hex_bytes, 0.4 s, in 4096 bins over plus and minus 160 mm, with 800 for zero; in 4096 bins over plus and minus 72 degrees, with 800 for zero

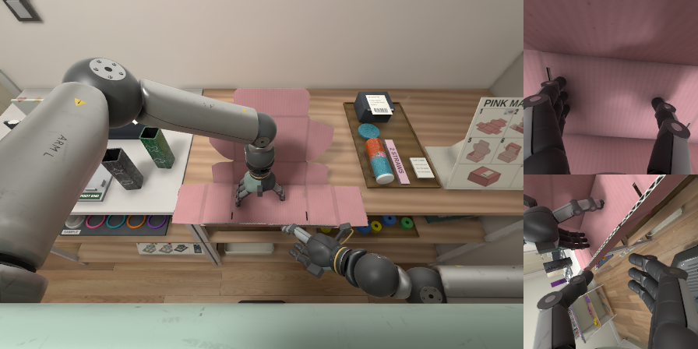R 83 625 214, -57 64 52, 52 77 -38, 52, tips 0 -36 145, 23 34 146, 0 34 147, -23 34 147. L -6 685 373, 0 100 0, 100 0 -1, 126, tips 0 72 145, 23 -71 146, 0 -72 146, -23 -72 146. Base. Head 0 56. Camera 1563, 0 83 56, 100 0 0

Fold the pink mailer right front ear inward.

918B166725CB86064A56F8007548018008AC8018008A78018008AE80180080080080080080005C8008008008007E57F58007E67FF8007E57F3800800800800800
